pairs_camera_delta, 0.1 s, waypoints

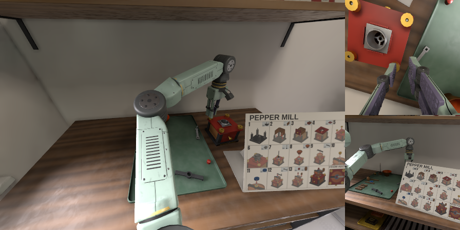R 214 -12 623, 0 82 57, -88 27 -39, 24. Base. Camera 495, 0 -82 -57

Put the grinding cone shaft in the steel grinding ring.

position x=-58 y=-10 z=+10 rotation rx=-0.5 ry=-8.9 rz=-6.1 | base forward=+0 left=+0 turn_left=+0.0
